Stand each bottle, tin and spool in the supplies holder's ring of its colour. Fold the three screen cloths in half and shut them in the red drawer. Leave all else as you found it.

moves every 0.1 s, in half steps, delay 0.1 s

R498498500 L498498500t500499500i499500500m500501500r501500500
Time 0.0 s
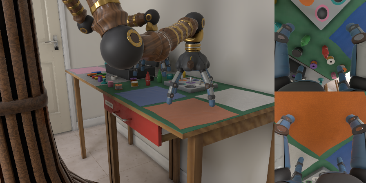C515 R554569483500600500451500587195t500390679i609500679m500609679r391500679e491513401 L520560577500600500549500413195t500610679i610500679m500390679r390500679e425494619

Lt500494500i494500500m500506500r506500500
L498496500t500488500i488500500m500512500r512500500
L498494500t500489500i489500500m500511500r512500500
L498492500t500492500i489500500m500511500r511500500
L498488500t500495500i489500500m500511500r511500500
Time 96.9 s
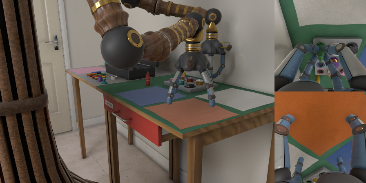C515 R554569483500600500451500587195t500390679i609500679m500609679r391500679e491513401 L592563551500600500473500404021t500520678i519500678m500479678r479500678e493463571

L496504501
L496504501
L496504499
L496504499
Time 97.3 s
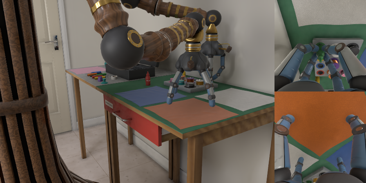C515 R554569483500600500451500587195t500390679i609500679m500609679r391500679e491513401 L592564551500600500473500404021t500520678i519500678m500479678r479500678e493464570

L496504501i492500496r509500496
L496502501
L494502499
L494502499
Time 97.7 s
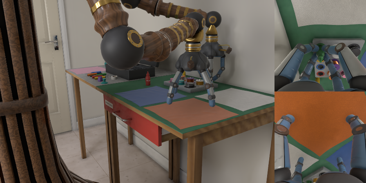C515 R554569483500600500451500587195t500390679i609500679m500609679r391500679e491513401 L592566551500600500473500404021t500520678i519500678m500479678r479500678e493464569

hold
L496500501
hold
Lr510500495
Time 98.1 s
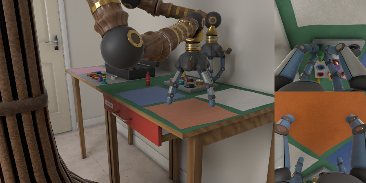C515 R554569483500600500451500587195t500390679i609500679m500609679r391500679e491513401 L592566551500600500473500404021t500520678i519500678m500480678r479500678e493464568

Lt499492496i490500495m500511495r512500494
Lt499491495i489500494m500513494r513500493
Lt500495498i494500497m500506497r507500497
Lt500501500i500499500m499500500r500500501
Li501500500m500499500r499500500
Lt500502500i502500500m500498500r498500500
Lt500502500i502500500m500498500r498500500
Lt500503500i503500500m500497500r497500500
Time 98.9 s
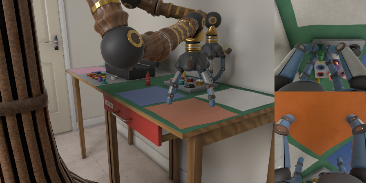C515 R554569483500600500451500587195t500390679i609500679m500609679r391500679e491513401 L592566551500600500473500404024t500521678i521500679m500478679r478500679e493464568

Lt500508500i509500500m500492500r492500500
Lt500510500i511500500m500490500r491500500
Lr492500500
hold
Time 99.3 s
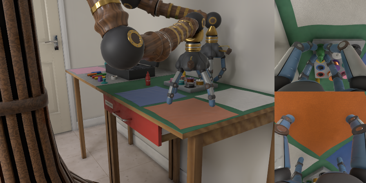C515 R554569483500600500451500587195t500390679i609500679m500609679r391500679e491513401 L592566551500600500473500404039t500530678i529500678m500471678r471500679e493464568

hold
hold
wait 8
L494488501
L494478501
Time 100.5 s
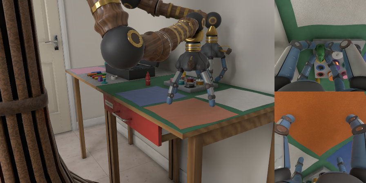C515 R554569483500600500451500587195t500390679i609500679m500609679r391500679e491513401 L592566551500600500473500404047t500533678i533500679m500467679r466500679e493464568

L496464501
L496450501
L493436507e502478533
L488432518500502502500
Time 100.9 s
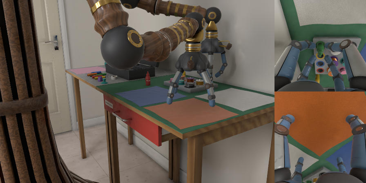C515 R554569483500600500451500587195t500390679i609500679m500609679r391500679e491513401 L592561551500600500473500404047t500533678i533500679m500467679r466500679e492463574

L478446540500506502500
L465468560498510502500
L461486574498512502500
L458496577500514500500e468506559
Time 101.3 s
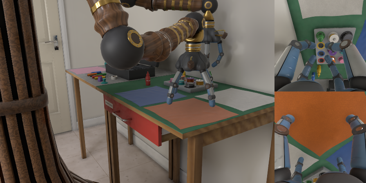C515 R554569483500600500451500587195t500390679i609500679m500609679r391500679e491513401 L588548559500600500469500405047t500533678i533500679m500467679r466500679e488462588

L458498575500514500500e466502556
L458498577500514502500e465502550
L458498575500516502500e467504544
L458500575500514502500e465504544
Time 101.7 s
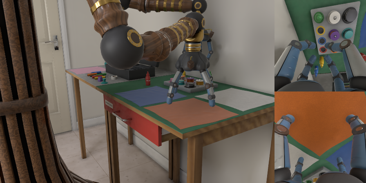C515 R554569483500600500451500587195t500390679i609500679m500609679r391500679e491513401 L580548576500600500459500409047t500533678i533500679m500467679r466500679e479463602

L460498578500514502500e465502540
L460500578500512500500e463502540
L461512572500506500500e467504532
L465528562
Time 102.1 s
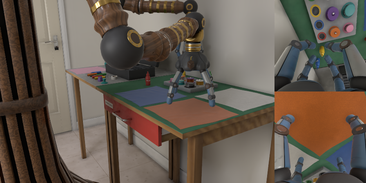C515 R554569483500600500451500587195t500390679i609500679m500609679r391500679e491513401 L572548593500600500449500414047t500533678i533500679m500467679r466500679e469465613

L478548540
L488564518
L493564503
L498552500
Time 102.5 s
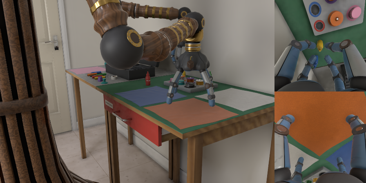C515 R554569483500600500451500587195t500390679i609500679m500609679r391500679e491513401 L567558603500600500449499414047t500533678i533500679m500467679r466500679e465469615

L496536499
L498520500
L498508500e509496494
hold
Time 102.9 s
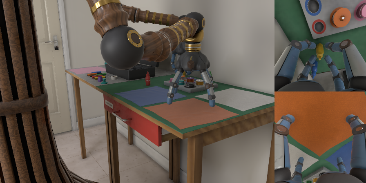C515 R554569483500600500451500587195t500390679i609500679m500609679r391500679e491513401 L567567603500600500449500414047t500533678i533500679m500467679r466500679e466472611

hold
hold
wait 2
L498498498
hold
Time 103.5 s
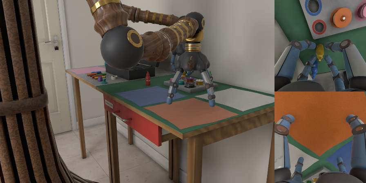C515 R554569483500600500451500587195t500390679i609500679m500609679r391500679e491513401 L567568603500600500449500414047t500533678i533500679m500467679r466500679e466472611

hold
hold
Lt500495500i495500500m500505500r505500500
Lt500490500i489500500m500511500r511500500
Lt500489500i488500500m500512500r512500500
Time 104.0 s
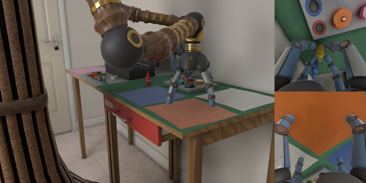C515 R554569483500600500451500587195t500390679i609500679m500609679r391500679e491513401 L568568603500600500449500414045t500532678i532500679m500468679r467500679e466472611

Lt500489500i488500500m500512500r512500500
Lt500489501i488500500m500512500r512500500
Lt500499499i496500498m500504498r504500498
Lt500496495i492500493m500509493r508500494
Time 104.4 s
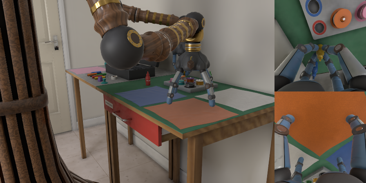C515 R554569483500600500451500587195t500390679i609500679m500609679r391500679e491513401 L568567603500600500449500414021t500520681i521500681m500479681r479500681e466471611

Lt500492493i486500490m500514490r513500491
Lt500494496i491499494m500509494r508500494
Lt500495497
Lm500508496r508500496
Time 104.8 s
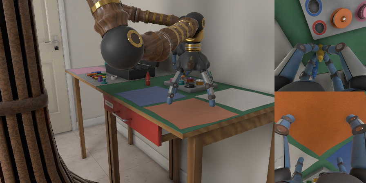C515 R554569483500600500451500587195t500390679i609500679m500609679r391500679e491513401 L568568603500600500449500414021t500520678i520501678m500480678r480500678e466472611

hold
hold
hold
hold
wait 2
